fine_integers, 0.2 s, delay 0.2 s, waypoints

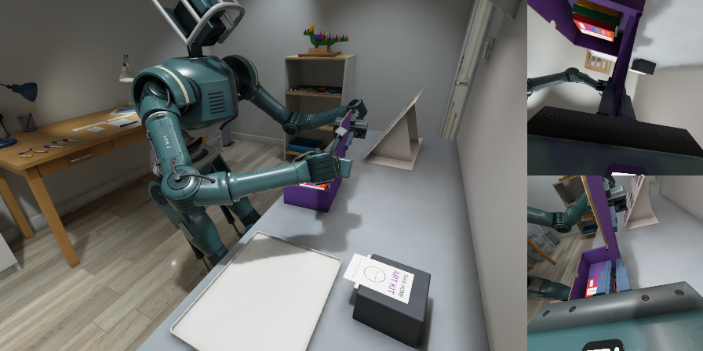R 520 -69 941, -1 94 -34, 100 -1 -4, 6. L 521 70 944, -4 -94 -34, 100 -2 -4, 9. Base. Camera 640 -808 1278, -38 80 -46, 91 41 -3
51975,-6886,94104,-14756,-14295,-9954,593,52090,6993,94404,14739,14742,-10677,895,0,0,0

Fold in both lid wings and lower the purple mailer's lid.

47849,-6564,93347,-13087,-17523,-13935,20,48125,6816,93488,15637,11395,-6641,36,43,47,6
